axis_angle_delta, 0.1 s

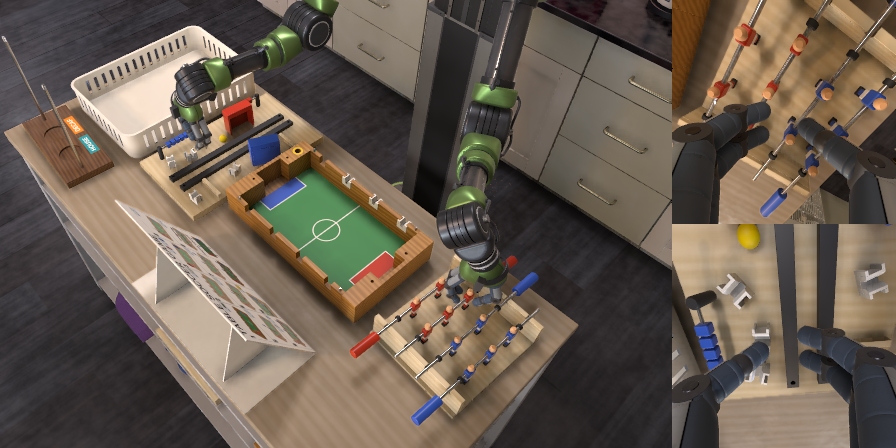R 646 -310 963, 0 3 -100, 0 100 3, 25, tips 0 -22 145, 12 20 146, -12 20 147. L 537 523 1021, -1 -10 -99, -41 91 -9, 23, tips 0 21 145, 12 -20 147, -12 -20 147. Base. Camera 1176 780 2056, -43 -44 -78, -72 69 1

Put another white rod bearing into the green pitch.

right position: 1.5 -2.7 -1.9; rotation: 0.00 0.01 -1.00 5.0; gripper: 2.5; thumb: 0.0 0.0 0.0; index: 0.0 -0.1 0.0; middle: 0.0 -0.1 0.0
left position: 0.0 0.0 0.0; rotation: 0.91 0.42 0.02 0.1; gripper: 2.4; thumb: 0.0 0.0 0.1; index: 0.0 0.0 0.0; middle: 0.0 0.0 0.0
